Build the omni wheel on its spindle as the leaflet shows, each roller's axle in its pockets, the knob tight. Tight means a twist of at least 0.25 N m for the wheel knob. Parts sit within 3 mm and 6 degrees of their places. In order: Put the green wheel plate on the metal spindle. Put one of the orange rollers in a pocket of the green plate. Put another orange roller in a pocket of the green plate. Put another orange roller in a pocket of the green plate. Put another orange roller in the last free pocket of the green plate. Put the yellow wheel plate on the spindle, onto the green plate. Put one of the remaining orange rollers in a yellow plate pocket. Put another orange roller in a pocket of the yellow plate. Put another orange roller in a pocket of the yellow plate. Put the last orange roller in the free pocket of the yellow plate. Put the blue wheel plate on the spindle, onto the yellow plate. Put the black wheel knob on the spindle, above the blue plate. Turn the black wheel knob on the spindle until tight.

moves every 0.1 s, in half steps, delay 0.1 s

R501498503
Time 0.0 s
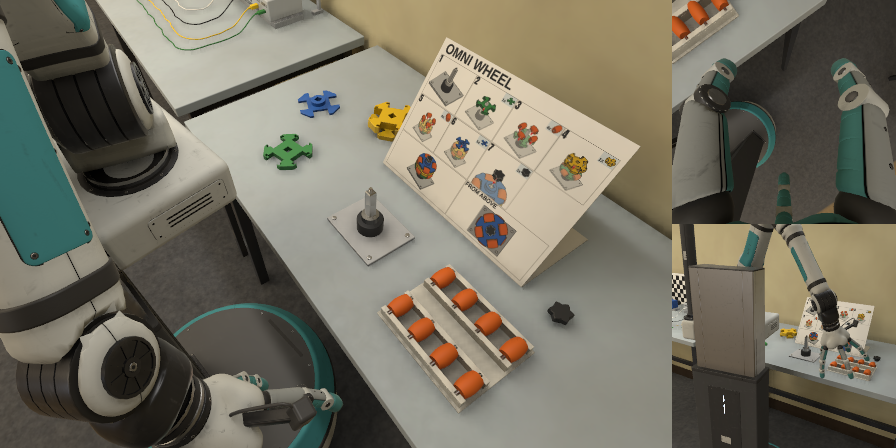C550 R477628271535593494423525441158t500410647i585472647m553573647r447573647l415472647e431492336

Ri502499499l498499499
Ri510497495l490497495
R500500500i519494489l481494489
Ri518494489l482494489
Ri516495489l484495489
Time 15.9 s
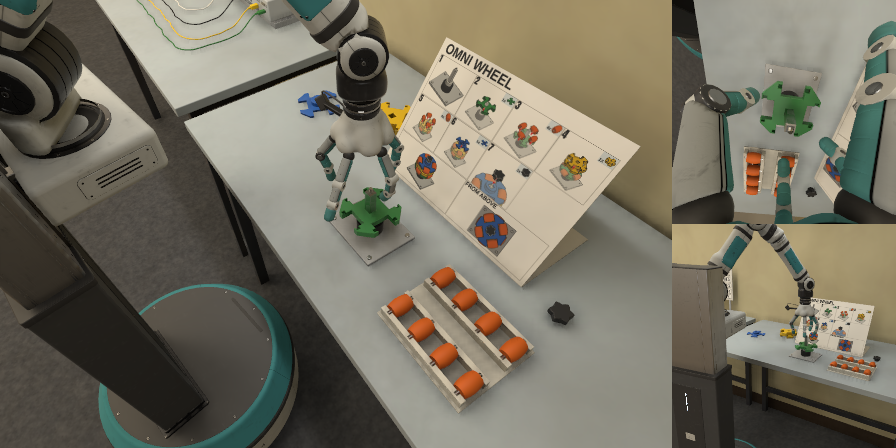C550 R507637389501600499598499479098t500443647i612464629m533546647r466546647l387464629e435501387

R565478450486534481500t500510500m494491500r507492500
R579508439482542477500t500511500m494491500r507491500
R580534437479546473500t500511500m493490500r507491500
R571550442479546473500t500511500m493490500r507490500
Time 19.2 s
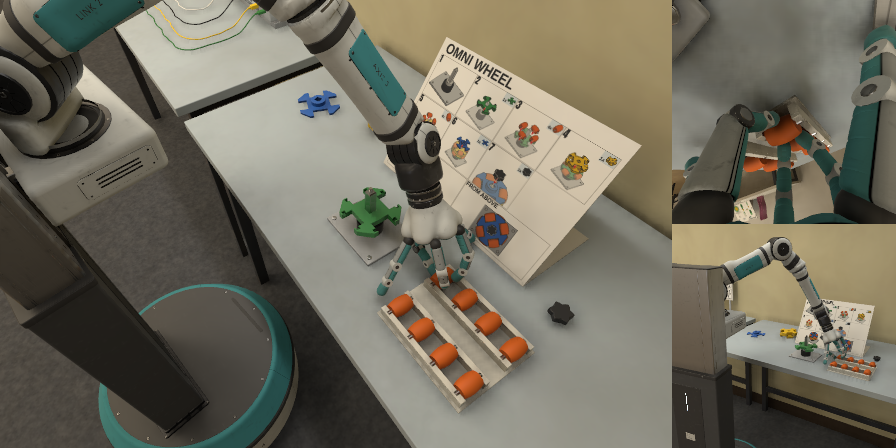C550 R542667354524587456550450429029t500477646i609465633m513519646r487518646l390464632e464533383

Rt500508497i494502505r504494497l505502504
R498490499i494502504m495493497r504493497l506502505
R497474501t500509496i494502504l506502504
R492450508i494502504r505494497l506502504
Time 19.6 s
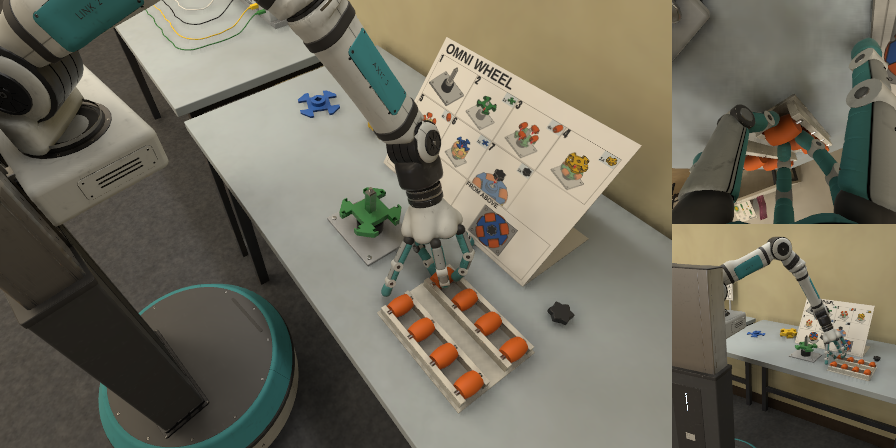C550 R542666354524587456550450429029t500477647i601467638m513518647r487518646l397466638e464532383

R483428519498500499500i493502504
R467418536496500500500i493502504l505502503
R450416555495500502500i494502503l505502503
R438422571i494502503
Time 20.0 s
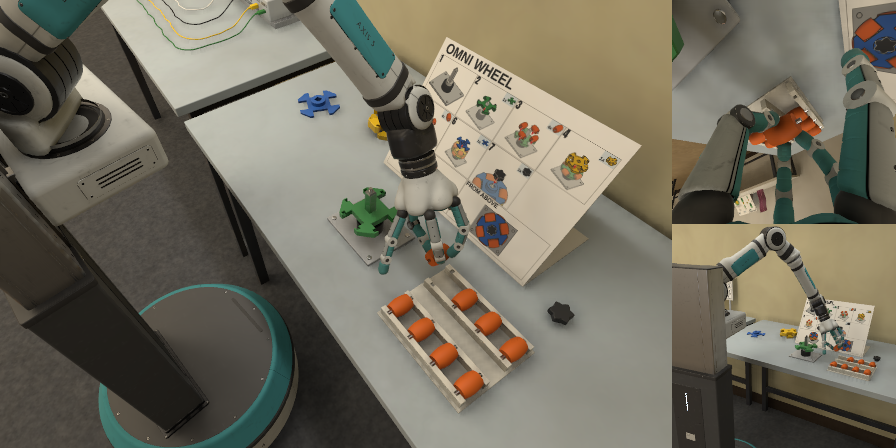C550 R538652360525586455550449430029t500477647i594470643m513518647r487518646l403469642e457522386

R432430580495502502500m495493496l504501502
R429438582494502504500
R428444584494500504500
R425458587494500504500l502501501
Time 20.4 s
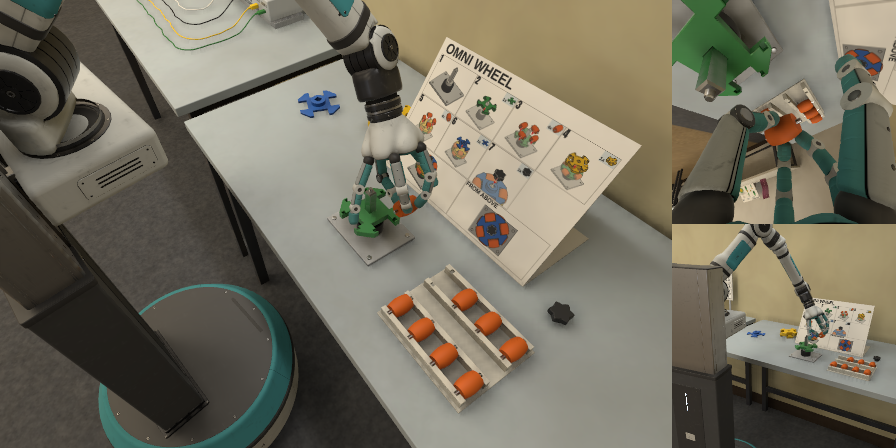C550 R524637377523584452550447432029t500477647i589471645m513518647r487518646l408470644e444509394

R421476590494502504500
R428512584494502504500
R441554570495500502500l502501501
R460578546497500503500
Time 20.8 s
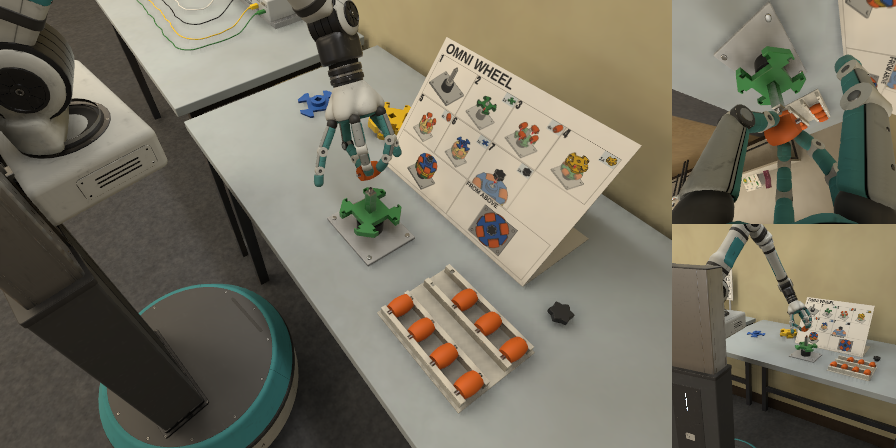C550 R508636395522582447551445434029t500477647i589471645m513518647r487518646l409471645e435504403

R477578523
R490560507499500502500
R496538500
R498520499500500500500
